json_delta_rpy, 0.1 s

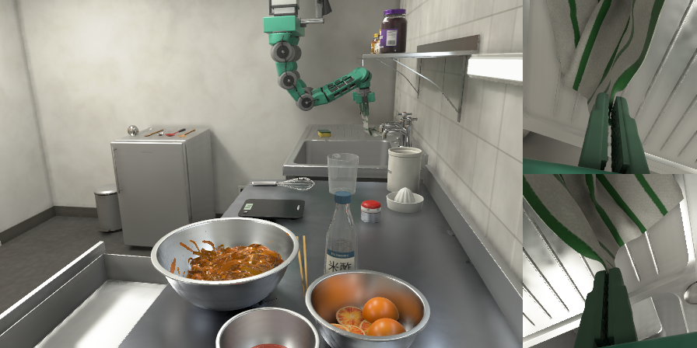R 499 -100 1016, 12 -1 -99, 98 -16 12, 2. L 484 110 1015, 12 0 -99, -99 -3 -12, 6. Base. Camera 332 -2599 1360, -19 94 -27, 98 19 -3

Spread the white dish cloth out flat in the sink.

{"right": {"grip": 0.01}}
